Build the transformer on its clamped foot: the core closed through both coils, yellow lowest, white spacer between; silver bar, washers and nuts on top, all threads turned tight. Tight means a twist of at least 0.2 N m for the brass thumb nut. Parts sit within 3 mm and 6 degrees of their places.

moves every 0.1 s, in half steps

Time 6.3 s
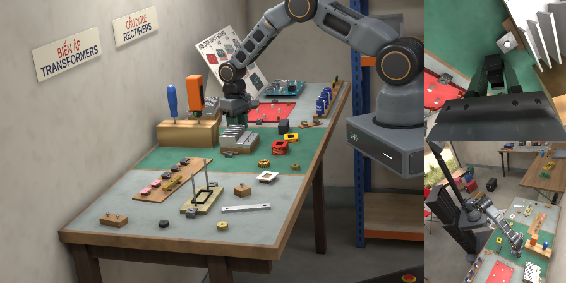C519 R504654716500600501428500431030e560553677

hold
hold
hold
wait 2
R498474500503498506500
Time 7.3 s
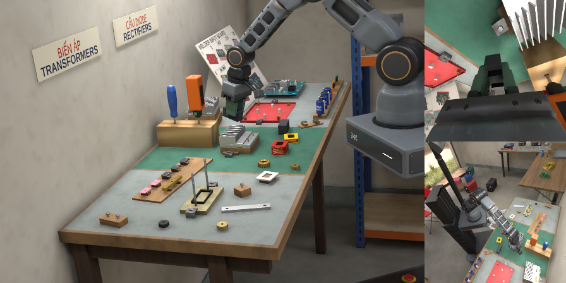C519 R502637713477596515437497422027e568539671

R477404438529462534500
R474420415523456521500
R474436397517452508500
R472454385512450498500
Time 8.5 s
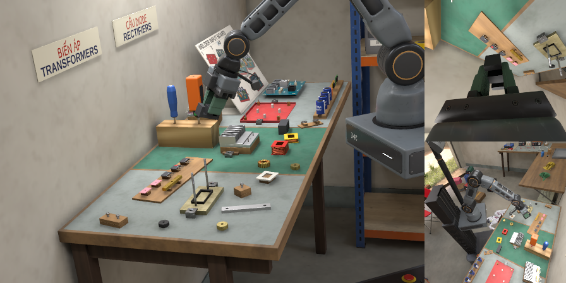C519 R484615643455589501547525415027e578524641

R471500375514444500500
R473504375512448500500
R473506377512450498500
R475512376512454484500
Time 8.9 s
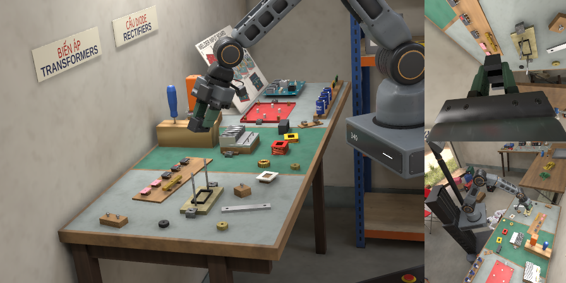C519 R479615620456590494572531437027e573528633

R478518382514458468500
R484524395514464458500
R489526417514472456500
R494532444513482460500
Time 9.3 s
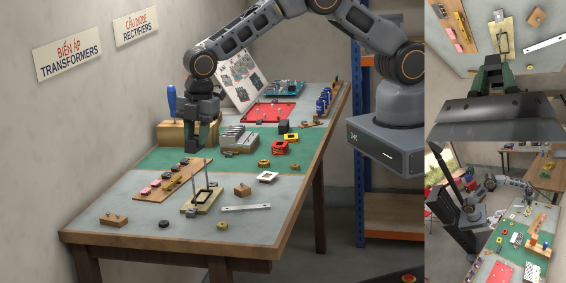C519 R475621597488599497593510463027e559541622

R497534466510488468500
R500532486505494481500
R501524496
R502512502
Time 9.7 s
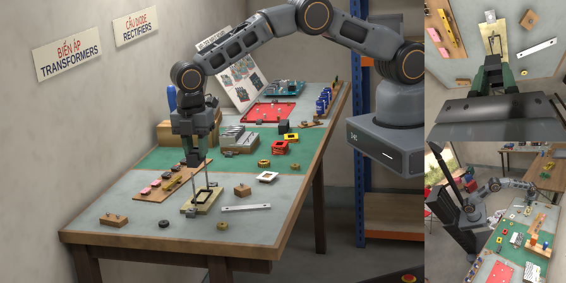C519 R475627594500600500594500467027e552552618

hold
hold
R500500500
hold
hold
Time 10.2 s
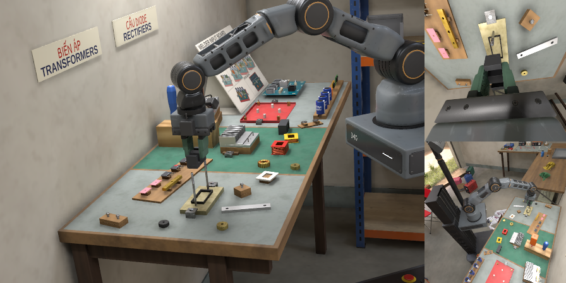C519 R475627594500600500594500467027e552552618

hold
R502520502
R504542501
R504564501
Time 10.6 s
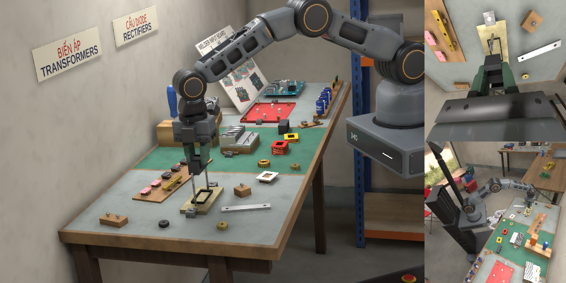C519 R475632594500600500594500467027e551553618

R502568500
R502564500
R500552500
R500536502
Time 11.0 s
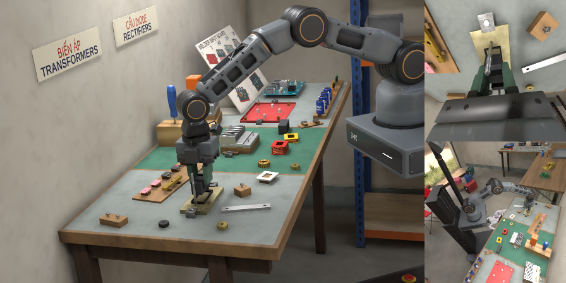C519 R476646594500600500594500467027e549559617

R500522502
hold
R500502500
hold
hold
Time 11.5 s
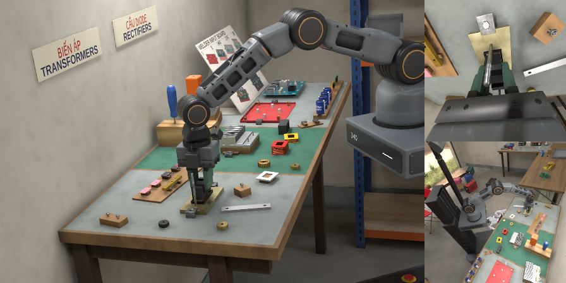C519 R476648594500600500594500467027e548561617

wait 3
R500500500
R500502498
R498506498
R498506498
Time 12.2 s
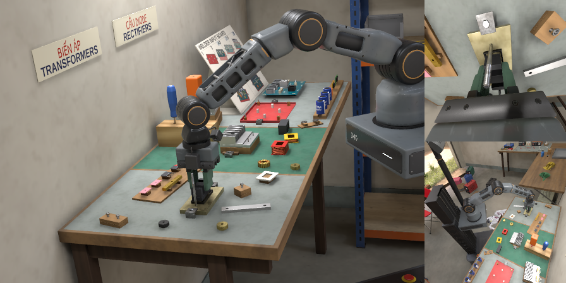C519 R475649594500600500594500467027e548561617

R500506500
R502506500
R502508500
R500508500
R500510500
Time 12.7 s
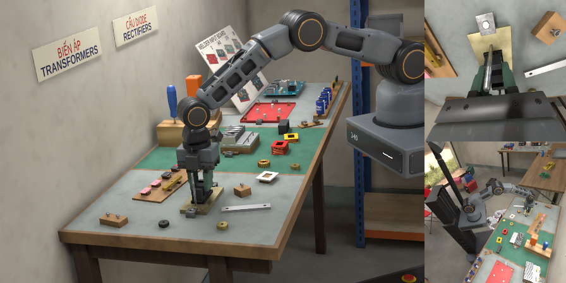C519 R475650594499600500594500467027e547562617

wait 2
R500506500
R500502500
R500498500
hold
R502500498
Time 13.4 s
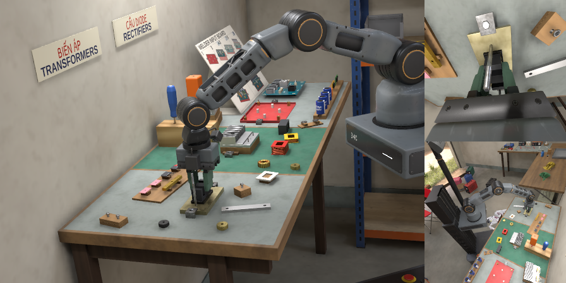C519 R475649594500600500594500467027e548561617

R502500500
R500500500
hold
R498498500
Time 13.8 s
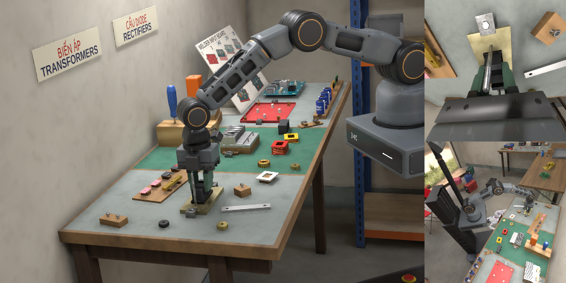C519 R475650594500600500594500467027e548562617

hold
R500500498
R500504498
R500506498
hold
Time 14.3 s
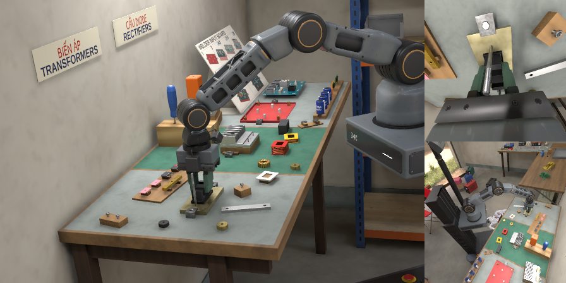C519 R475651594500600500594500467027e547562617

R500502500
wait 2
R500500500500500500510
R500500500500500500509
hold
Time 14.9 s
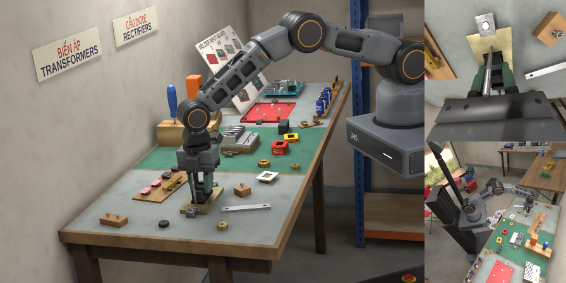C519 R475651594500600500594500467027e547562617

hold
hold
hold
R500496500
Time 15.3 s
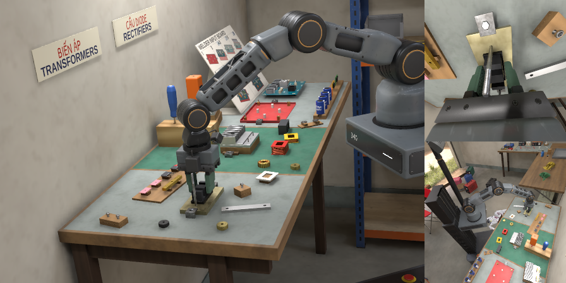C519 R475651594500600500594500467036e547562617

R500474500
R500450500
R500428500
R503420504500500502500
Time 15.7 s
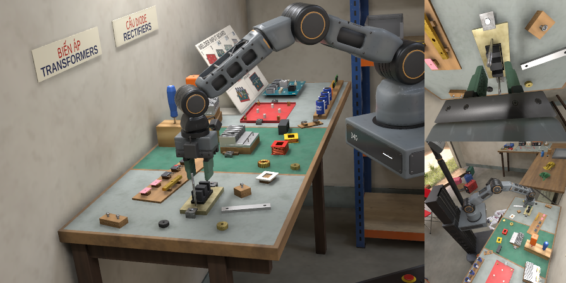C519 R475639594499600500594501467036e549558617

R511432521495504519500
R524454541487510536532
R541472567484518547500
R554482584484526549500
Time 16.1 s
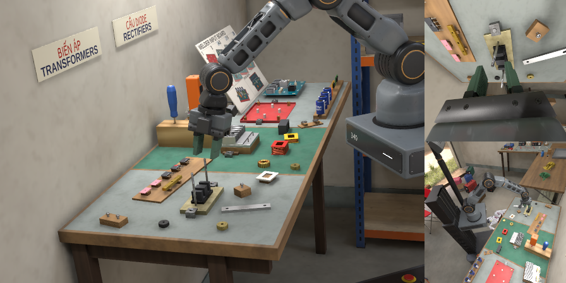C519 R482631604473596493588522457041e561539624

R565488594485530536500
R570494597489532522500
R570498599493536507500
R572502599494538497500
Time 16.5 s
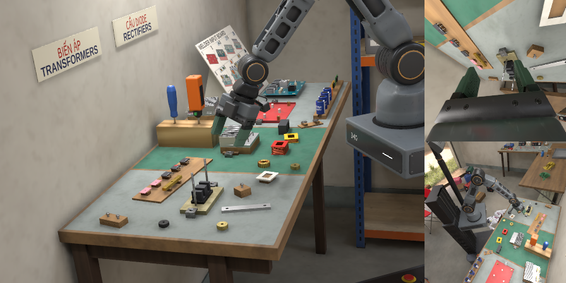C519 R496629624457590495571530436068e576525633

R572502601493540493500
R572504601493542493500
R572506599493544491500
R574508599494544489500
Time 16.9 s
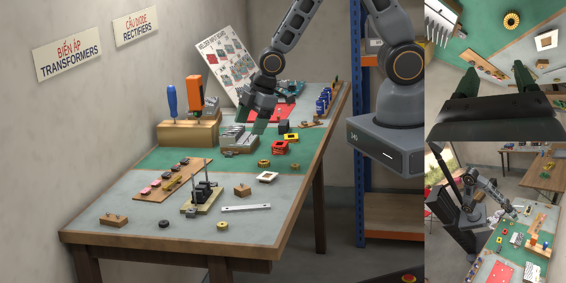C519 R512630645461592502549522416068e585520640

R574510601494542489500
R572510601495542493500
R572514601497542492500
R572518599497542490500
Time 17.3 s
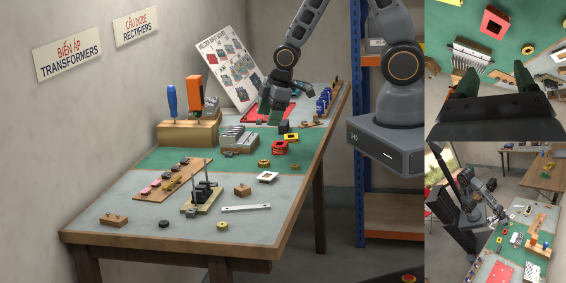C519 R527632666468594509522517404068e592518645

R572526599496540484500
R572532595493536477500
R566544582488530471500
R556552567486524472500
